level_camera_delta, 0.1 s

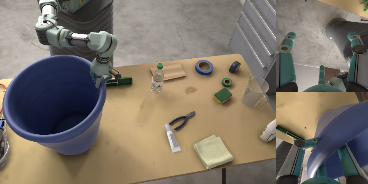R -111 1060 879, -14 99 -7, -91 -16 -38, 0, tips 0 -12 144, 5 3 142, -5 3 142. L 96 938 1566, 0 100 0, -55 0 -84, 142, tips 0 82 147, 71 -41 147, -71 -41 147. Camera 1421, 5 78 62, 100 -6 0

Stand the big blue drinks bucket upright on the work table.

R519516509497500509524t500524484i475485478m526485477 L500498500
